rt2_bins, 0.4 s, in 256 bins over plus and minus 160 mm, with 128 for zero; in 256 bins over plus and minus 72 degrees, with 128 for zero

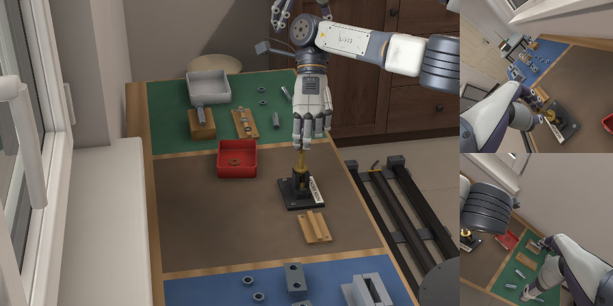R 559 -132 292, 0 0 -100, 100 0 0, 96, tips 15 -12 123, 21 106 124, 4 106 125, -13 107 122, -28 104 102. L 614 102 135, 0 1 -100, -23 -97 -1, 9, tips 14 -34 125, 24 -59 125, 6 -58 126, -10 -40 66, -21 -39 60. Camera 910 1275 867, -10 -84 -53, -99 14 -3

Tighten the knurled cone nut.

0 128 128 128 128 128 128 0 128 128 128 128 128 128 128 128 128 128 128 128 128 128 128 128 128 127 127 128 65 255 129 120 126 127 130 127 128 130 127 128 128 125 128 128 126
